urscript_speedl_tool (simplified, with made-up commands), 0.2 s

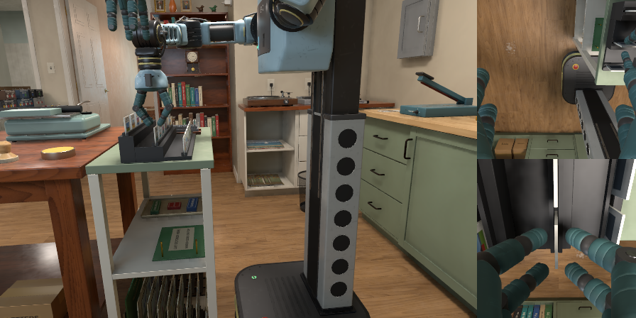R -231 97 853, 0 100 0, 99 0 10, 15, tips 19 -15 131, 19 16 131, -19 16 131, -19 -15 131. L -215 -108 675, 0 100 0, -10 0 99, 112, tips 19 66 131, 19 -66 131, -19 -66 131, -19 66 131. Base. Camera 1005, -1 24 97, 100 2 0

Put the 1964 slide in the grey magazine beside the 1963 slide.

right: speedl(in_tool([-0.001, -0.001, 0.055, 0.00, 0.00, 0.00]), a=5)
right: rq_move(240)
right: set_thumb([0.000, 0.000, 0.000])
right: set_index([0.000, -0.008, 0.000])
right: set_middle([0.000, 0.000, 0.000])
right: set_ring([0.000, 0.000, 0.000])
left: speedl(in_tool([0.000, 0.000, 0.000, 0.00, 0.00, 0.00]), a=5)
left: rq_move(0)
left: set_thumb([0.000, 0.000, 0.000])
left: set_index([0.000, 0.000, 0.000])
left: set_middle([0.000, 0.000, 0.000])
left: set_ring([0.000, 0.000, 0.000])
set_base([0.000, 0.000, 0.00])
